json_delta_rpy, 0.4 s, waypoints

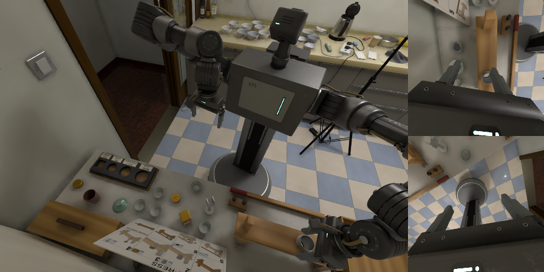R 353 -158 385, 0 0 -100, 0 -100 0, 110. L 569 311 300, 8 -31 -95, -100 1 -8, 68. Base. Camera 810 102 924, -54 -32 -78, -52 85 1

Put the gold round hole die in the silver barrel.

{"right": {"position": {"x": -0.3, "y": -0.8, "z": -0.1}}, "left": {"position": {"x": 0.5, "y": -1.4, "z": 0.8}}, "base": {"forward": -0.2, "left": 0.0, "turn_left": -12.5}}
